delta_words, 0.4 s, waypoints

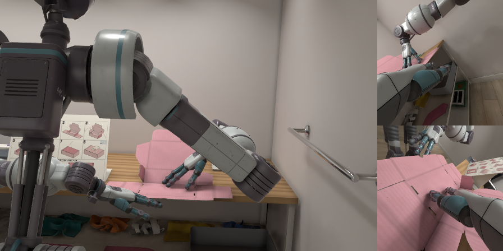R 52 525 1532, 12 97 23, -98 15 -13, 59, tips 89 108 107, 47 181 114, 8 194 120. L -196 583 1253, 16 97 18, -84 23 -50, 57, tips 89 -108 107, 47 -181 115, 8 -189 127. Base. Camera 1329, 1 17 98, 100 -3 0

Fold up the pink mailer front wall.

R right 5 down 10 away 1 tipaway 1 cw 1 tipright 5 close 15t500500500i498489512m504495507 L left 12 up 61 away 37 tipnear 1 cw 6 tipleft 9 open 3t500499500i500500499m500492489 B500500500
